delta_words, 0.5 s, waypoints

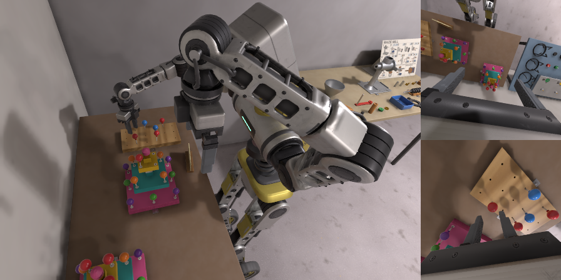R -304 827 861, 7 100 -4, 34 1 94, 36. L 6 356 337, 0 100 0, 30 0 -96, 110. Base. Camera 962, 6 71 70, 100 -9 0

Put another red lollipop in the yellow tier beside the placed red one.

R right 1 down 53 away 5 tipaway 1 cw 2 L right 0 B500500500
